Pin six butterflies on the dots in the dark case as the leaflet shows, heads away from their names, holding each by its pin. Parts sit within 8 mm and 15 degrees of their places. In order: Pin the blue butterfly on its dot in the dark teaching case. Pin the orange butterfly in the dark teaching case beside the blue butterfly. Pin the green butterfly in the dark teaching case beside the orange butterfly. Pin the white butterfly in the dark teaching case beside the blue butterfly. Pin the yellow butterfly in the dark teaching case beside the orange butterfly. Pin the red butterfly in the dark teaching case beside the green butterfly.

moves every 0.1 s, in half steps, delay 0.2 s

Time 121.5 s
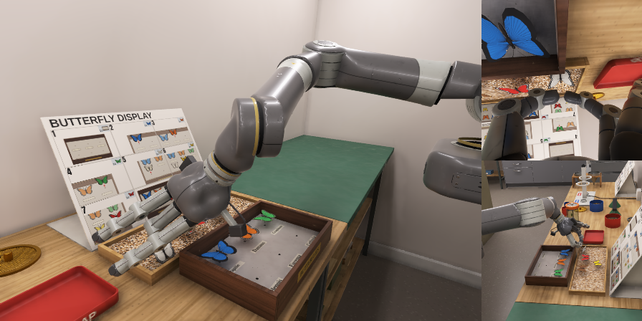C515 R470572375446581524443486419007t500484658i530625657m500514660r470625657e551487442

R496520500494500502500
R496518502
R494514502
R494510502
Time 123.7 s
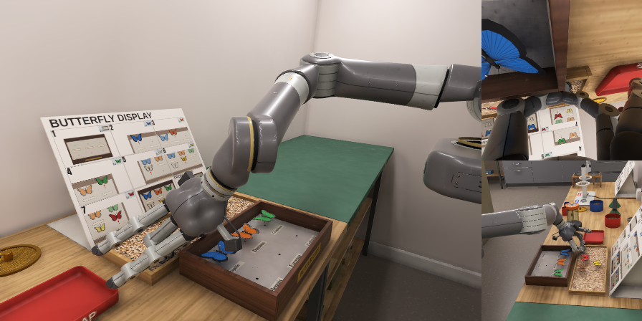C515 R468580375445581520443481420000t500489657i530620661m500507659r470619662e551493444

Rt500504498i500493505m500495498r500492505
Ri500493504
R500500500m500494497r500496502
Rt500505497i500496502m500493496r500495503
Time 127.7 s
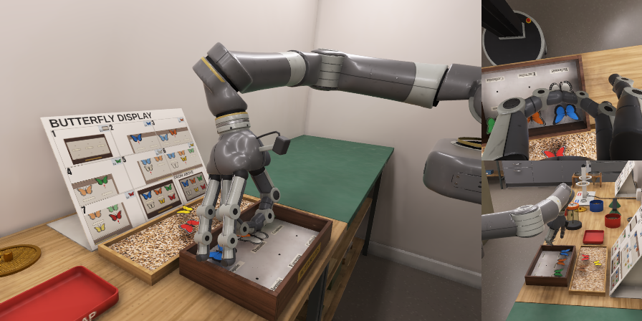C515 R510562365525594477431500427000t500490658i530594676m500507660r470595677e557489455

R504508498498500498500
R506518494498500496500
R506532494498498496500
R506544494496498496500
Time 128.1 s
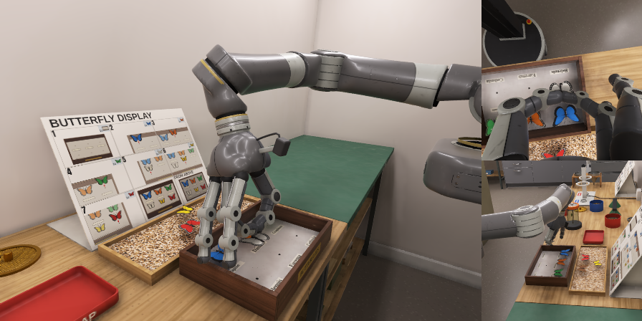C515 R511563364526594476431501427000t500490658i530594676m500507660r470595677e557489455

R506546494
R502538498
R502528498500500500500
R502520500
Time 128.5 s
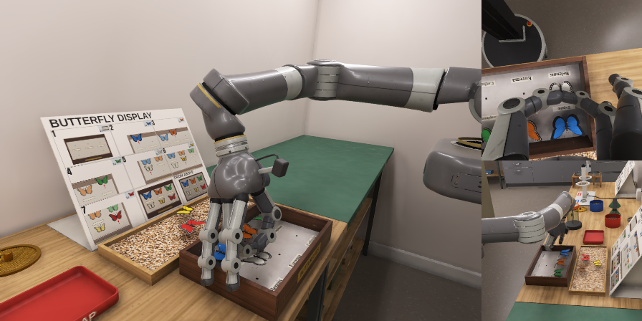C515 R512572363529592475432501427000t500490658i530594676m500507660r470595677e556495455

R500512500
R500508500
hold
hold
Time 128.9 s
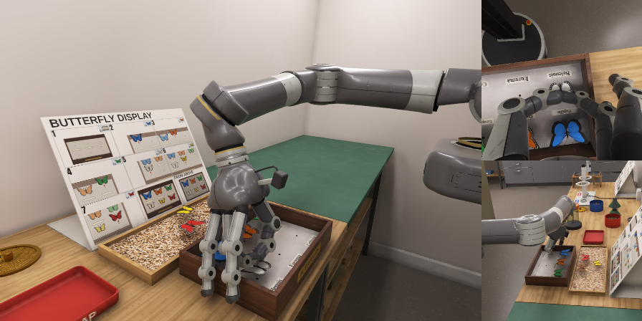C515 R512576363529592475432502427000t500490658i530594676m500507660r470595677e556498454

hold
R500502500
R500504500
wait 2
Rt500503498m500495497
R500502500t500501500m500499500
Rt500498500m500501500
Rt500497500m500503500
Rt500495500m500505500
Rt500494500i500509496m500507500r500509496
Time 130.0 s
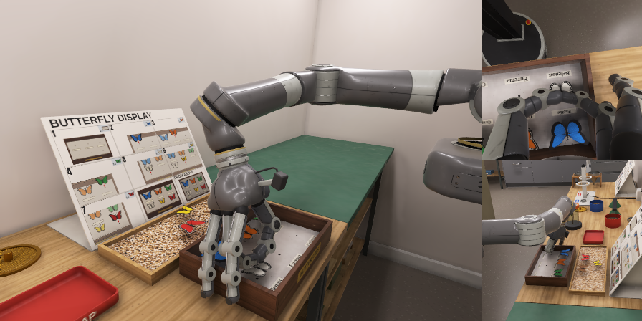C515 R512577363529593475432501427000t500490658i530594676m500507660r470595677e556499454

Rt500496500i500519490r500517491
Rr500521487
Rt500499500i500516490r500519487
Ri500514490
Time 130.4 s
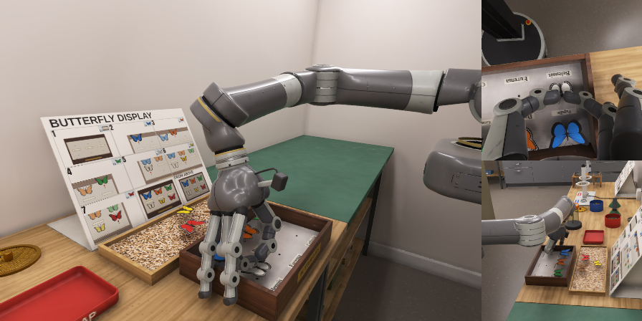C515 R512577363529592475432501427006t500485658i530602673m500513660r470602673e556499454

Ri500511491r500509493
Ri500507494r500505496
R500498502
R500492502i500505496r500502498
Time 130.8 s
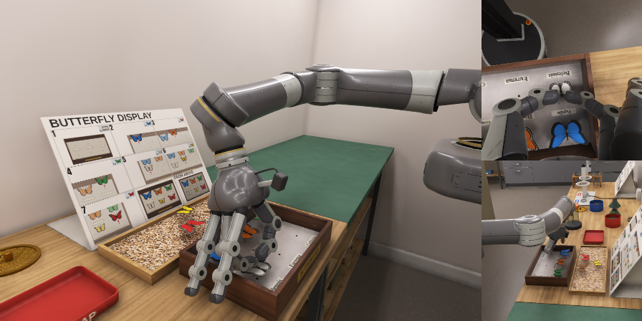C515 R512577363529592475432501427008t500484657i530622660m500515660r470621660e556499454

R500486500
R502476498
R500470500i500501499r500503497
R498472504502504500500
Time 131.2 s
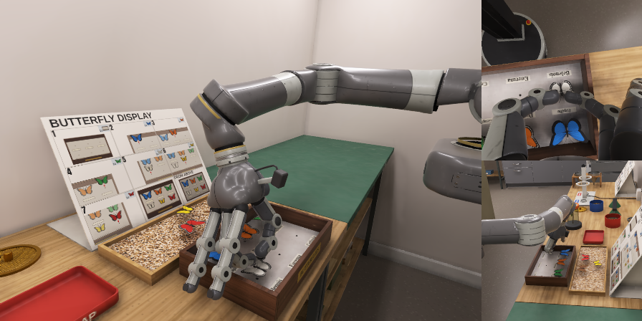C515 R512575363529593475432501427008t500484657i530624658m500515660r470622659e556498454

R496480506502512500500
R492484510504522500500e509486512
R487484515508532502500
R485484519510542502500
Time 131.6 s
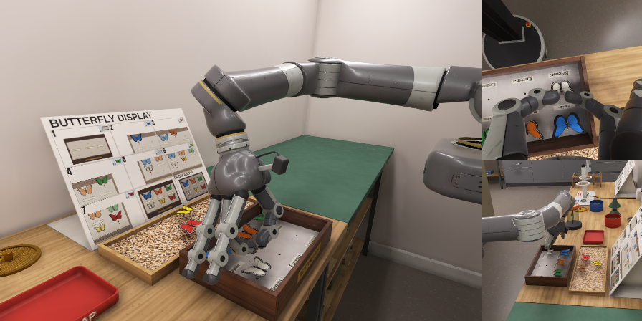C515 R511570363527593475429502430008t500484657i530625657m500515660r470622659e557493455

R483484523510550504500
R481486525508556506500
R481486525506556508500
R481488525501556510500
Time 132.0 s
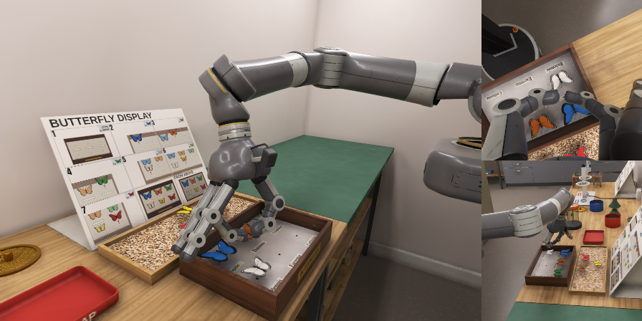C515 R508566367517595474411504455008t500484657i530625657m500515660r470622659e560486459

R481488525499556512500
R481490525497558512500e535462524
R481490525495558512500e535464522
R481492525493556512500
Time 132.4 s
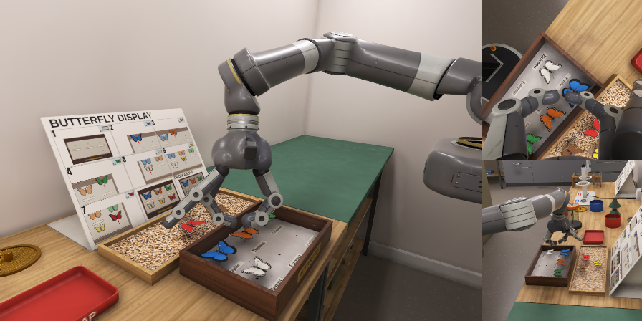C515 R503564373499596473400498497008t500484657i530625657m500515660r470622659e567476464

R481492525491556512500
R481494523490556509500
R481494523488554503500
R481494525488552497500
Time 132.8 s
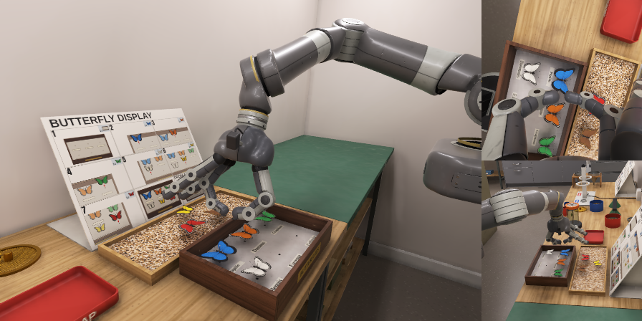C515 R498562378479594474409491541008t500484657i530625657m500515660r470622659e574467467

R481496525488552493500
R481498523488552491500e503474486
R479498523488554491500e501478484
R481500525488554491500
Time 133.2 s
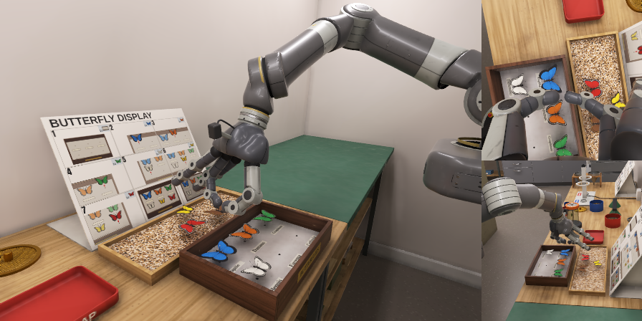C515 R493561384470592476433497574008t500484657i530625657m500515660r470622659e578458466

R481500523488552491500
R481500525488552493500
R481500523486552493500
R481500523486552493500
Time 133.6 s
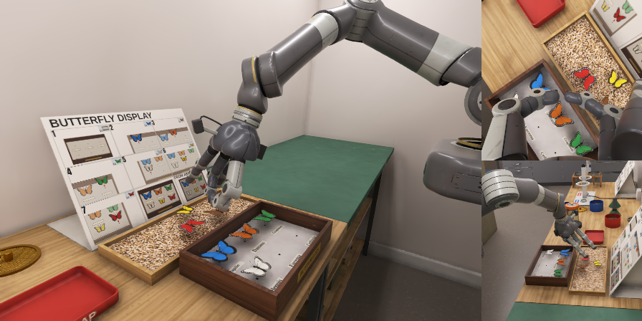C515 R489561389467593481469509595008t500484657i530625657m500515660r470622659e578453462

R481502523488552493500
R481504523488552493500
R481504525486552493500
R481504525487552489500
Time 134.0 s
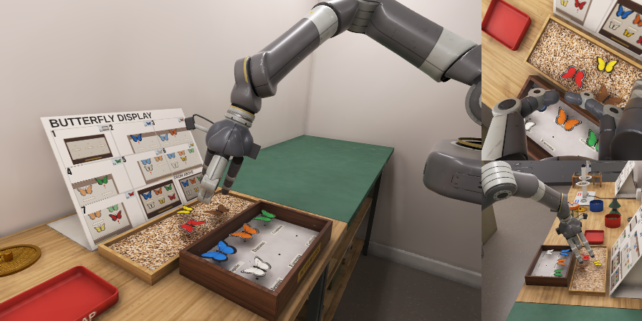C515 R484561394465593485510520598008t500484657i530625657m500515660r470622659e577448456

R481504523489552483500
R479504521491552478500
R481506523491552474500
R481508525491554472500
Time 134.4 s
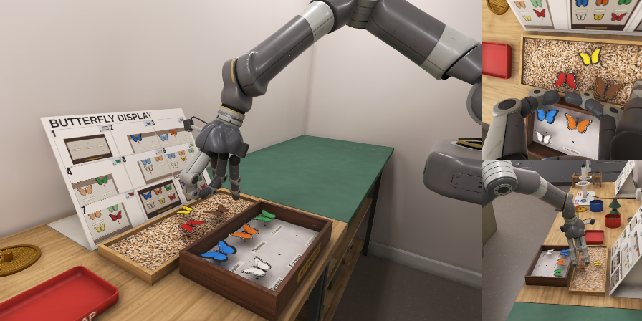C515 R480562400469594489549526583008t500484657i530625657m500515660r470622659e574447452

R479508523493554472500
R479508521497554474500e461538480
R481510521499554474500e460556494
R481510523501554476500e462566500
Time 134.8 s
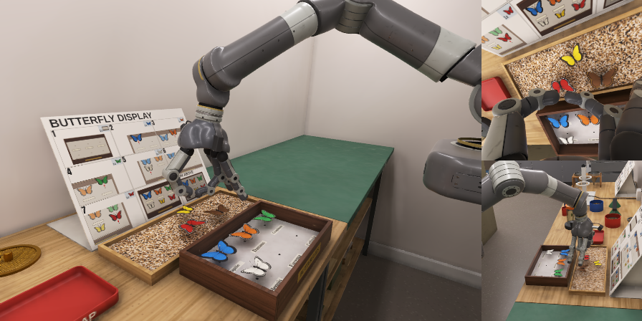C515 R476564405485599492583516553008t500484657i530625657m500515660r470622659e567452446

R479512525503554478500e464568496
R479510521505550480500e468564490
R483512519505546482500e471558487
R487510515505538486500e477548487
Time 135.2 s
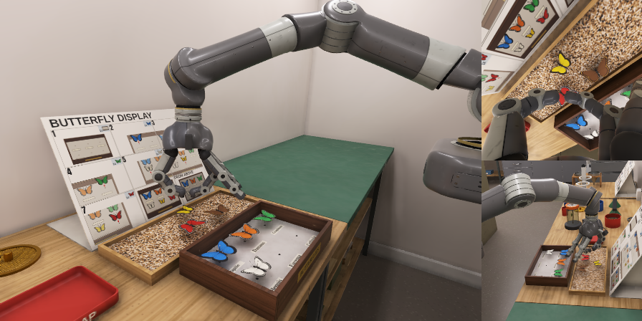C515 R472566410502600495599499515008t500484657i530625657m500515660r470622659e559465445

R489508511504530490500e481542489
R492506508504520492500e489532489
R496504506504512496500e488520491
R498502504502506498500
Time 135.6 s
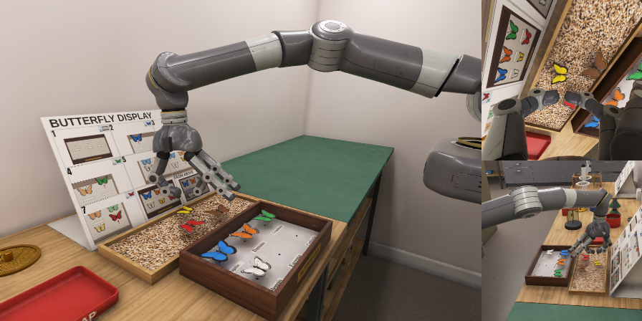C515 R469568414512599496598488484008t500484657i530625657m500515660r470622659e553477443

hold
hold
R504512506e499512510
R505522512e503524520
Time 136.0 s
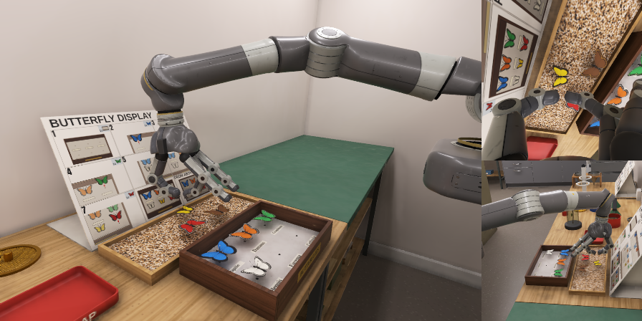C515 R468569414514599497597486478008t500484657i530625657m500515660r470622659e552480442

R507528516e505520520
R505526514500498500500e503514512
R505522510e502512508
R504516508e502510508
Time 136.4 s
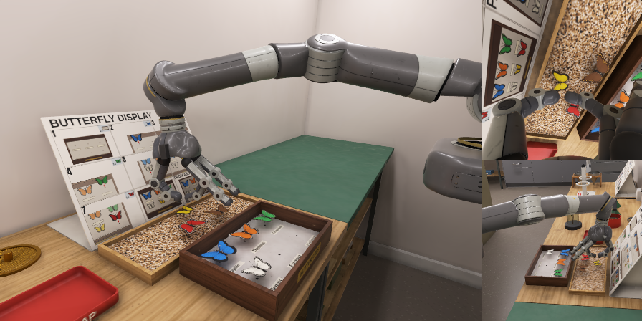C515 R469573417514599497597486478008t500484657i530625657m500515660r470622659e553483445

R502510506
R500506502
hold
hold
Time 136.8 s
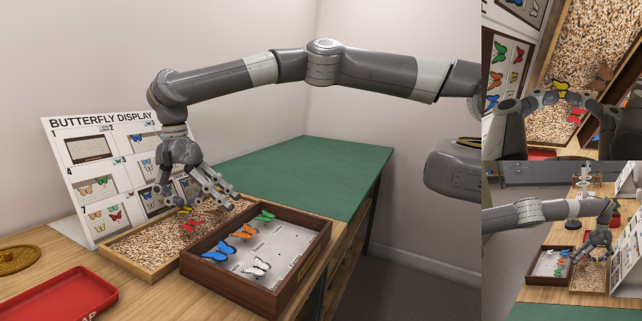C515 R470576418514599497597486479008t500484657i530625657m500515660r470622659e553485446

hold
Rt500505500m500495500r500503498
hold
hold
Rt500504500m500495500
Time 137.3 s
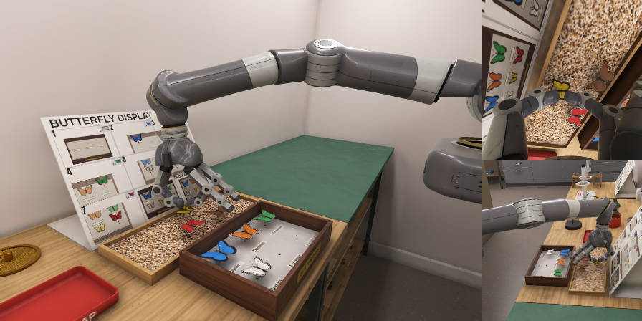C515 R470577418514599497597486479004t500485658i530625657m500513660r470623658e553485446

Rt500499500m500499500
Rt500501499i500498502m500497498r500498501
Rt500503498i500495505m500493496r500494505
Rt500506496i500493506m500489494r500493506
Rt500504498i500492507m500494497r500492506
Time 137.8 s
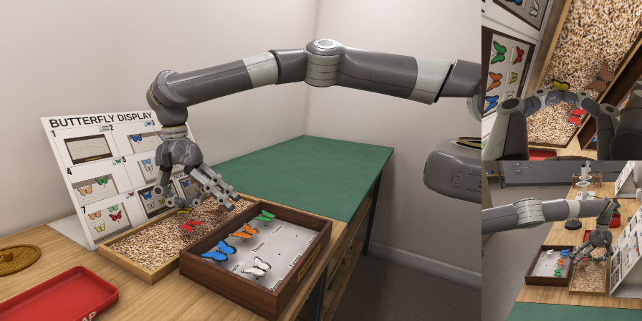C515 R470577418514599497597486479000t500488658i530625657m500509660r470624657e553485446

Rt500505498i500492506r500492506
R500498500t500505497i500492506m500494497r500492506
Rt500506497i500494505m500493496r500492505
Ri500493505m500491496r500492505
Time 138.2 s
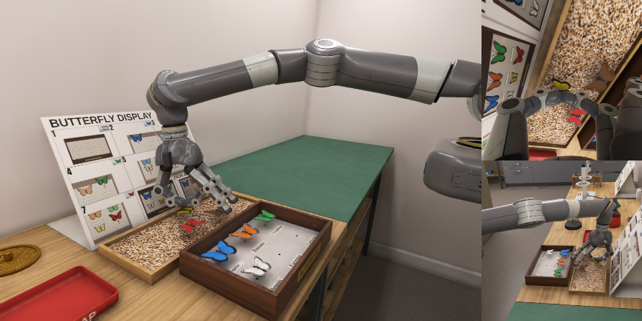C515 R470577418514599497597486479000t500489657i530616664m500507658r470615664e553485446

Rt500506496i500495503m500491495r500492505
R502498500i500498501r500492505
Rt500507496i500502499m500490494r500492504
Rr500492504
